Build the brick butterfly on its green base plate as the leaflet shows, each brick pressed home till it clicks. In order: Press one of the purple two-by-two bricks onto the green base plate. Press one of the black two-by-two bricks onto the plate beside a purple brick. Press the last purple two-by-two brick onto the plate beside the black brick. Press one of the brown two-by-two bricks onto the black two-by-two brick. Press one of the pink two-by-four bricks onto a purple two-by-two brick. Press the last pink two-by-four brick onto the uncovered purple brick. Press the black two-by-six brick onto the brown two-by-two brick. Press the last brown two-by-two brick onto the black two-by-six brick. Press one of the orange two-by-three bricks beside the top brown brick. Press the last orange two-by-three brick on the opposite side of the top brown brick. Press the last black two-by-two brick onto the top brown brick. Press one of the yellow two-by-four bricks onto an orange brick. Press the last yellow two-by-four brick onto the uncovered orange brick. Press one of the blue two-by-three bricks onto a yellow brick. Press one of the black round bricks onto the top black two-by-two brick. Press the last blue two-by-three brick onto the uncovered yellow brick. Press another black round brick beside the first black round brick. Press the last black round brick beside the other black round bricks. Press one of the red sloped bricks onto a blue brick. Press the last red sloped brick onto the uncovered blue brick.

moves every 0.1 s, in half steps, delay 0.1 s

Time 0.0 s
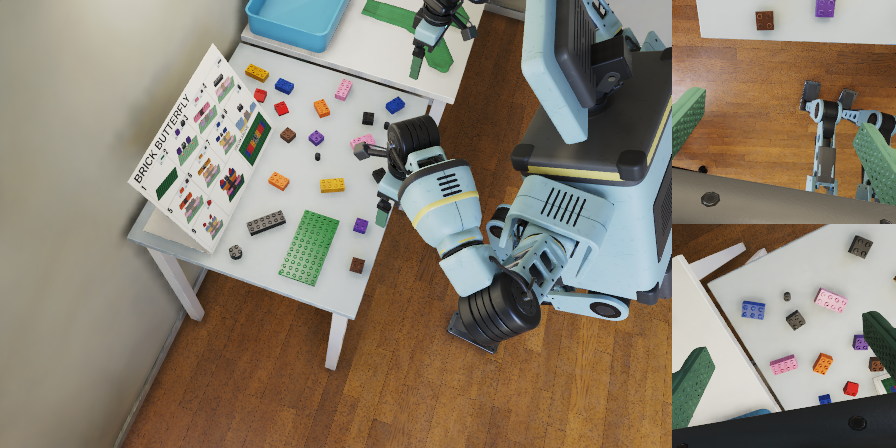C563 R562744480499600500450500413110e624705523 L539747386500600500550500586110e572704317

hold
R500496500e496504501 L500496500
R500484500e491508504 L500484500e508476502
R500468498e487502503 L502468500e514456501
R502454498e490490500 L502456500e516444501
R502446498e491482496 L500448498e516440503
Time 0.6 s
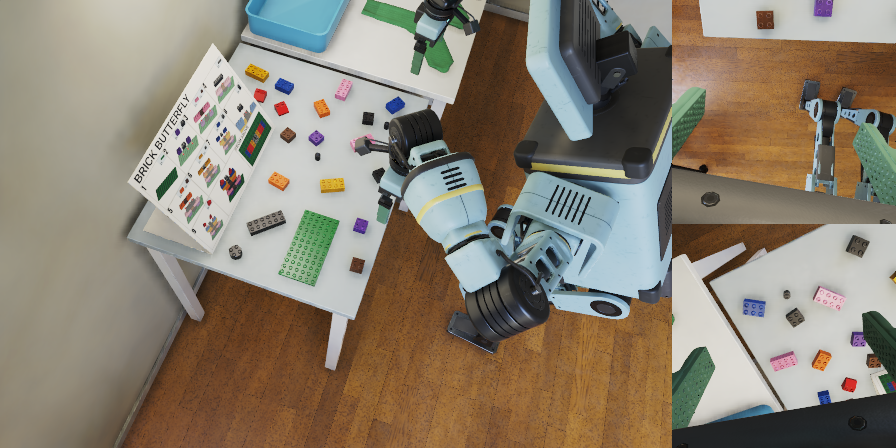C563 R562738480499600500450499413110e623706523 L539742386500600500550500586110e573699317

R500446500502500500500e493476494 L500446500e516442503
R500454500e497472495 L500452500502500502500e512448503
R500458500e499470496 L500456500e510450500
R500456500e499468494 L500456500500500500500e509448504
R500458500e501470494 L500460500e507450504
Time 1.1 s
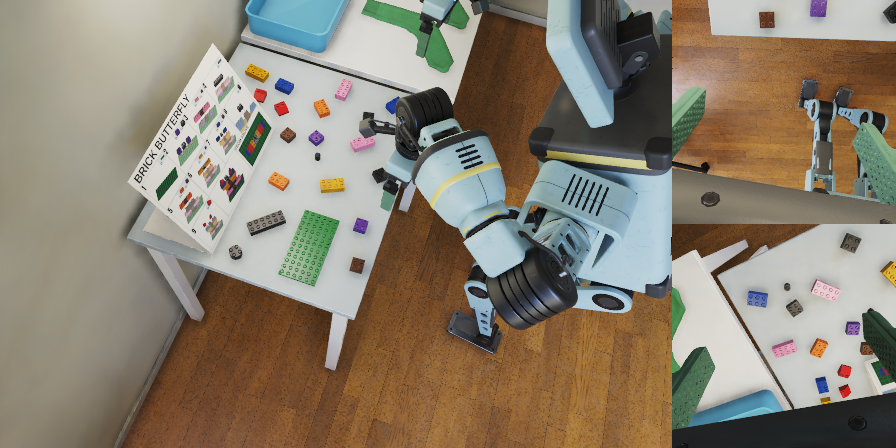C563 R562724480499600501450500413110e621699522 L540728386499600500551500586110e577683318

R500460500e501470494 L500460500e507450504
R498460500e501470494 L500458500e507448504
R500464500e501470494 L500464500e505448503
R498478502e502476498 L500476502e503452503
R498494502498500500500e498494500 L498492502498500498500e501472504
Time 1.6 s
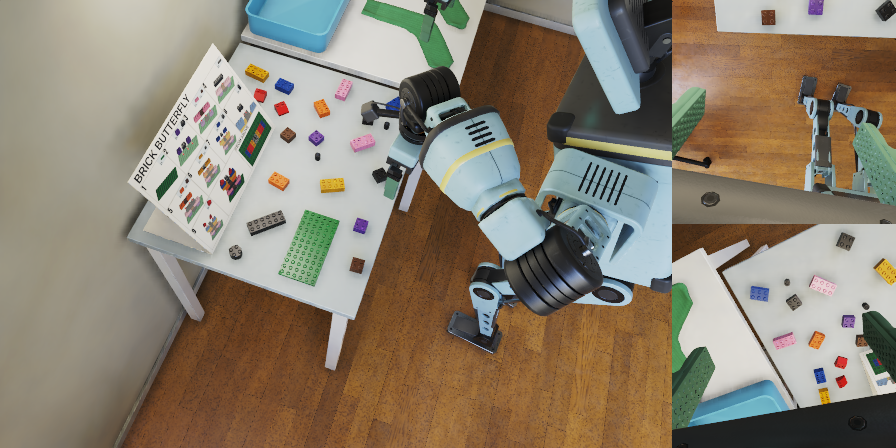C563 R562714480499600501450500413110e621690520 L540718386499600500550500586110e579669319

R498504502 L498502502
hold
hold
hold
hold
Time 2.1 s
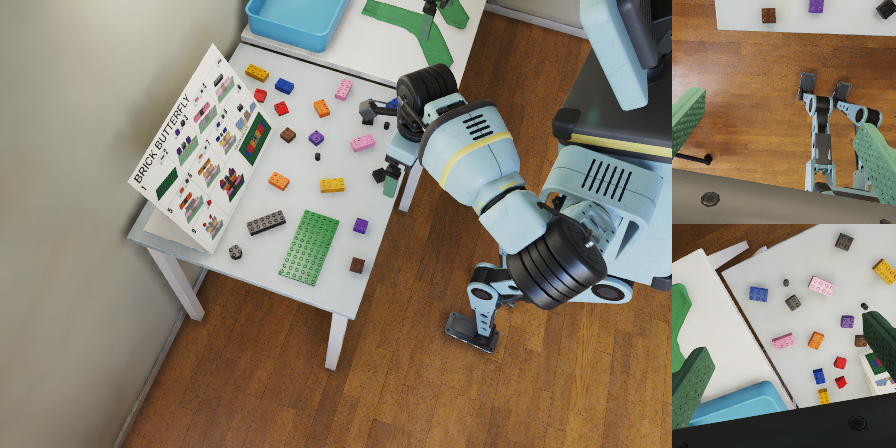C563 R562714480499600500450499413110e621690520 L539717386500600499550500586110e579666320

B503502505
B510507516
B519514530
B528522543
B535528554
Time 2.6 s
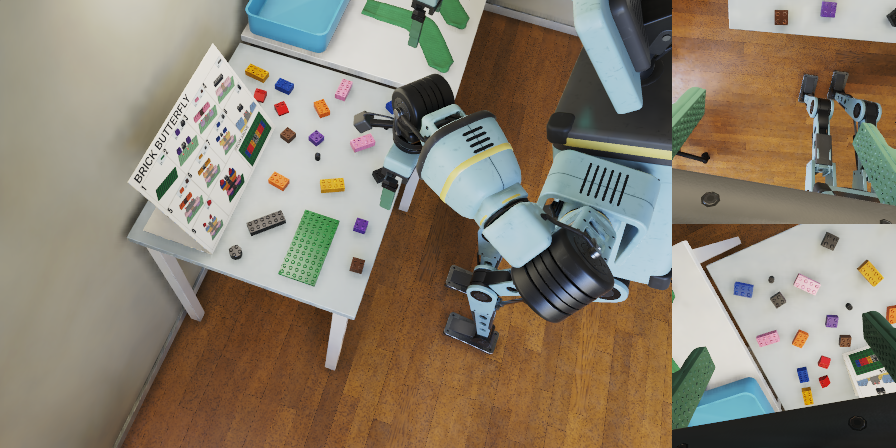C563 R552714473499600499456499410110e611690517 L535717378500600499545501589110e579666315

B540532563
B544535569
B546537572
B545537573
B543536570
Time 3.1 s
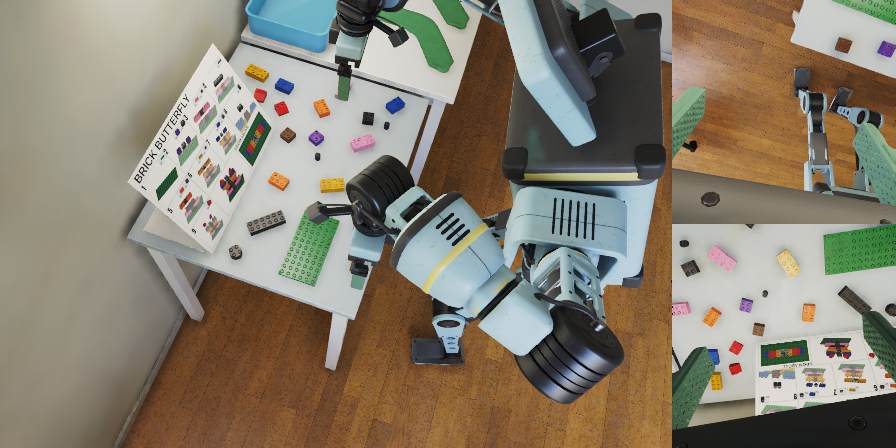C563 R512714435499600499480499402110e561690494 L519717339500600500521500598110e577666291

B540533565
B536528557
B529522546
B521516533
B513510520
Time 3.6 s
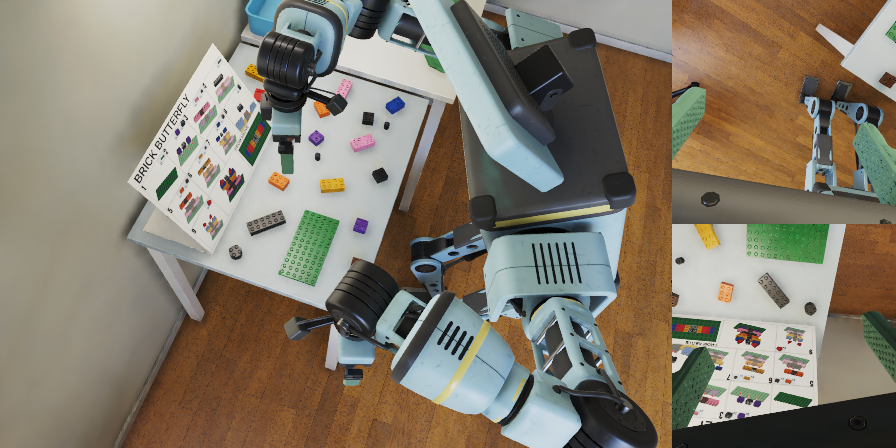C563 R486714395500600500501500400110e519690462 L514717303501600500500500600110e582666268

hold
hold
hold
hold
hold
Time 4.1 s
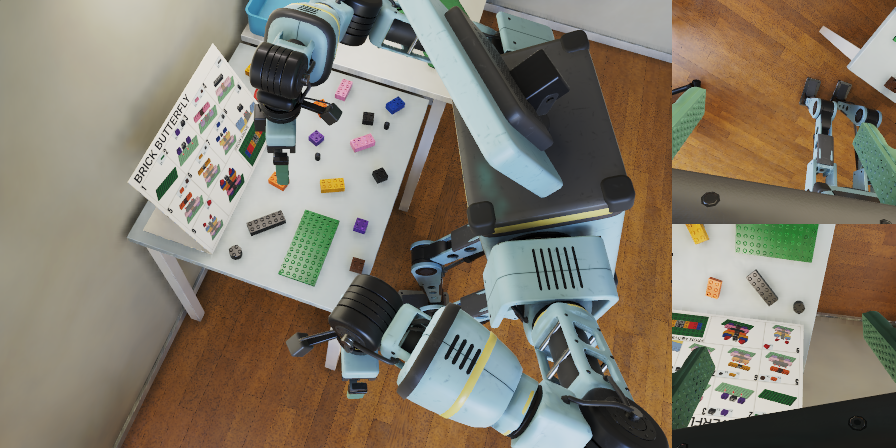C563 R485714392499600499503499400110e514690456 L515717300500600500497500600110e584666264

R502520517500504500460e502496529
R508542541500510500460e507492561
R511562564500516500460e515486583
R512578576500520500460e516502594
R513582581500520500471e514526595
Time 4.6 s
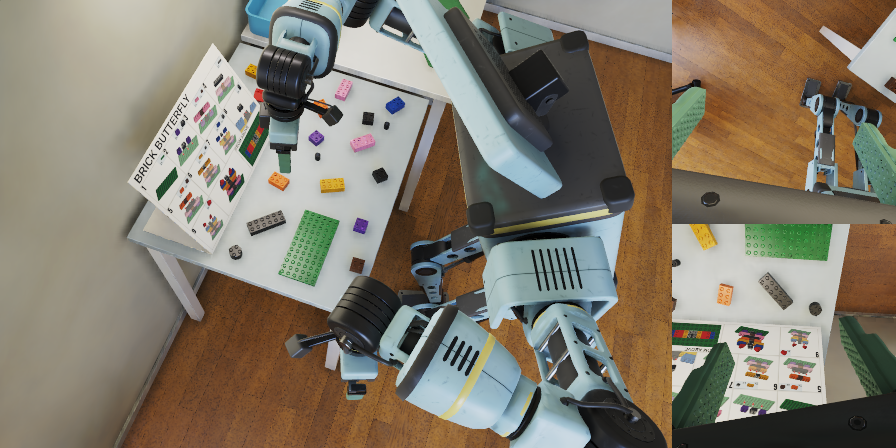C563 R486724401499600500494500400072e515688467 L515717300500600500497500600110e583666264

R516586579500520498500e513542589
R516584579500520498500e519542584
R513588581500520498500
R514584579500520500500
R516584579500520500500
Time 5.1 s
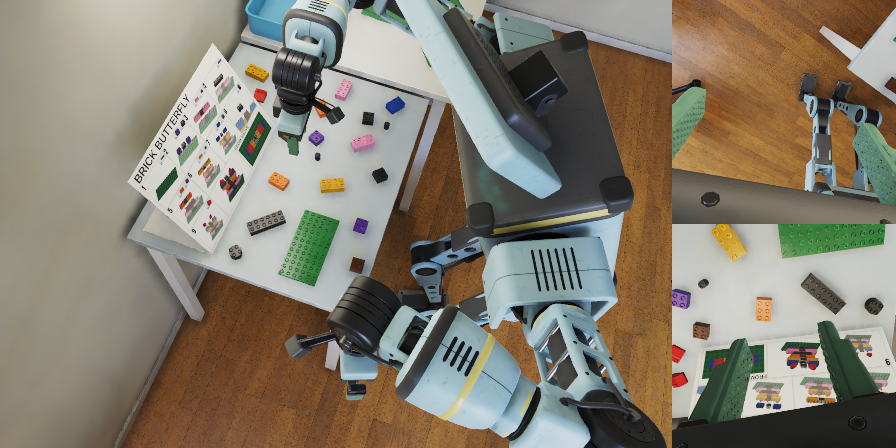C563 R490746421500600500477500403050e520698492 L515717300500600500497500600110e583666264

R516586579500522500500
R514586579500522500500
R514586579500520500500
R514586577500520500500
R514586577500520500500
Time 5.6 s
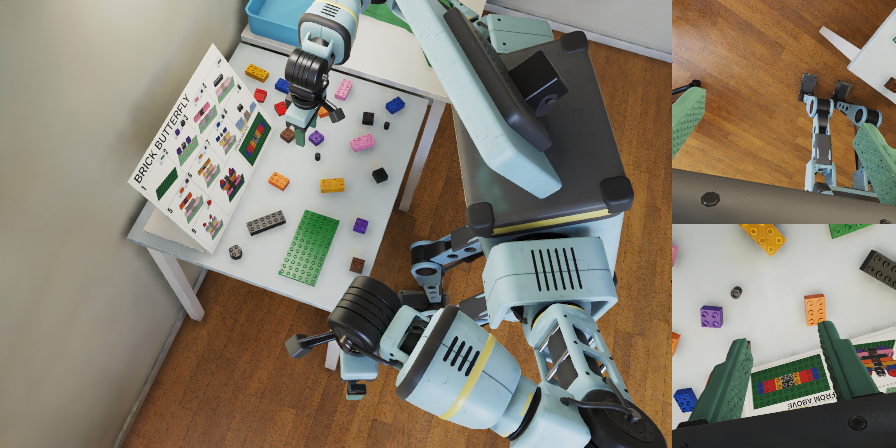C563 R494772445499600499457499410050e531711510 L515717300500600500497500600110e584666264

R514588577502520498500
R514588577502520498500
R514590577500520500500
R512590574500520500500
R514588568500520500500
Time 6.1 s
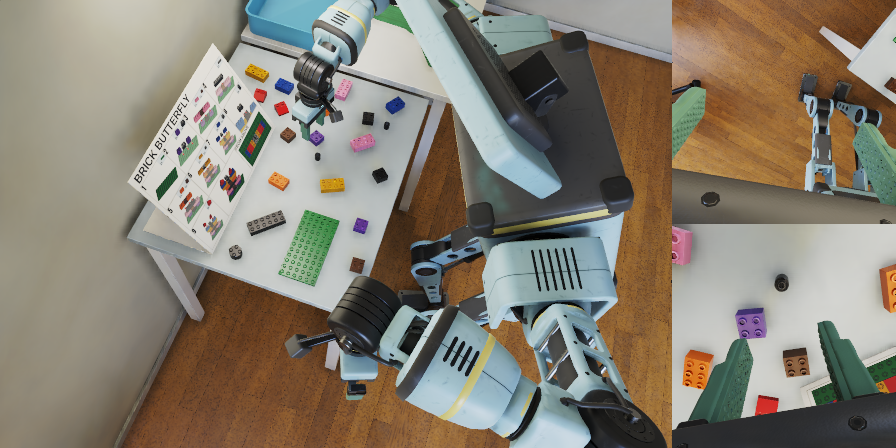C563 R498796466500600500440500420050e544722522 L515717300500600500497500600110e583666264

R509576551500518502500
R505560532500512500500e509512504
R503532513502506500500
R499510504
R500500500500500500500
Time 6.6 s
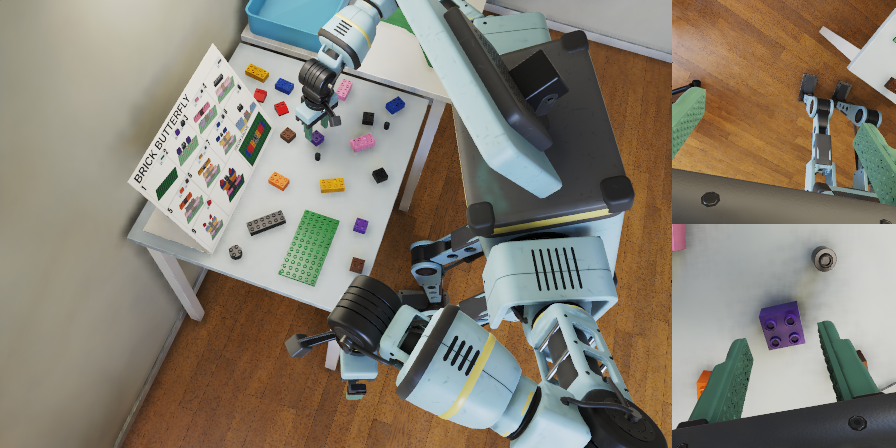C563 R499812476500600500431500428050e550727526 L515717300500600500497500600110e584666264

hold
hold
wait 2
R500508500
R500518502
R500528502
